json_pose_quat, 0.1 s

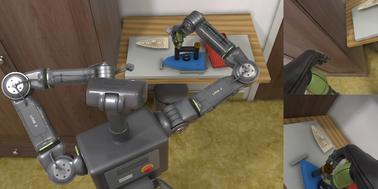R 418 -457 159, 0 0 -100, 100 -9 0, 20, tips 22 31 124, 24 68 126, 5 62 124, -10 40 59, -21 40 54. L 311 -52 156, 0 0 -100, -100 0 0, 96, tips 15 12 123, 21 -106 124, 4 -106 125, -13 -107 122, -28 -104 102. Base. Camera -505 98 1074, 60 -22 -77, -42 -90 -7
{"right": {"position": [0.418, -0.457, 0.159], "rotation": [0.000, 0.737, 0.676, -0.001], "gripper": 0.020, "thumb": [0.022, 0.031, 0.124], "index": [0.024, 0.068, 0.126], "middle": [0.005, 0.062, 0.124], "ring": [-0.010, 0.040, 0.059], "little": [-0.021, 0.040, 0.054]}, "left": {"position": [0.311, -0.052, 0.156], "rotation": [0.001, -0.707, 0.707, 0.002], "gripper": 0.096, "thumb": [0.015, 0.012, 0.123], "index": [0.021, -0.106, 0.124], "middle": [0.004, -0.106, 0.125], "ring": [-0.013, -0.107, 0.122], "little": [-0.028, -0.104, 0.102]}, "base": [0.000, 0.000, 0.000]}

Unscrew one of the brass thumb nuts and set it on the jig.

{"right": {"position": [0.418, -0.454, 0.162], "rotation": [0.000, 0.735, 0.678, 0.000], "gripper": 0.005, "thumb": [0.014, 0.047, 0.118], "index": [0.022, 0.056, 0.122], "middle": [0.005, 0.057, 0.122], "ring": [-0.010, 0.041, 0.057], "little": [-0.021, 0.041, 0.053]}, "left": {"position": [0.311, -0.050, 0.156], "rotation": [0.000, -0.707, 0.707, 0.001]}}
